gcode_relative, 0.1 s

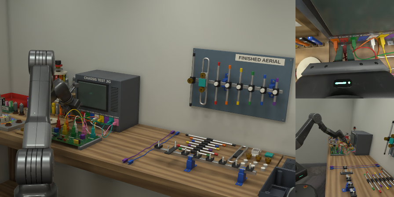R 261 729 63, 46 47 -76, 72 -70 0, 12. Base. Camera 99 -1245 644, 26 94 -24, 97 -25 4

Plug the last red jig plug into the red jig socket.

G91 G1 X1.8 Y1.1 Z0.6 A0.0 B0.0 C0.0 S0.0
